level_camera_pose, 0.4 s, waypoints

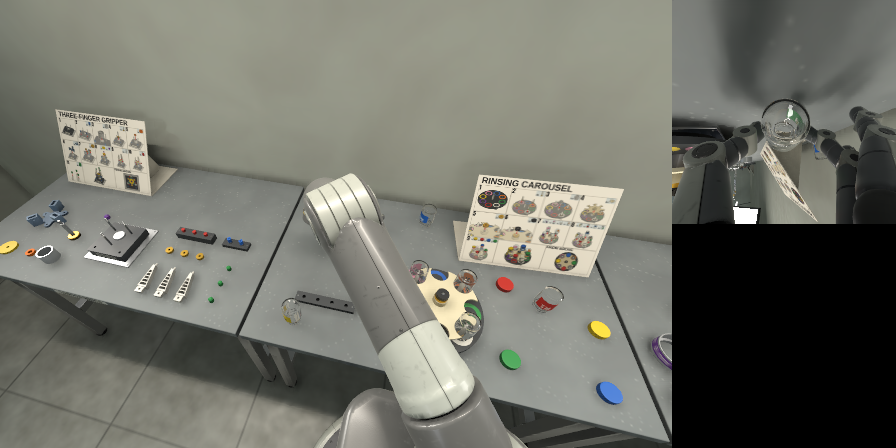R 141 801 626, 69 71 14, -4 -15 99, 45, tips 0 -36 175, 30 94 177, 0 33 178, -30 95 176. Base. Camera 855, 0 75 66, 100 0 0
R535700406569571514496485599045t500500500i500500500m500500500r500500500 B500500500

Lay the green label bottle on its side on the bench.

R533706407571570513498484599030t500515496m500478493
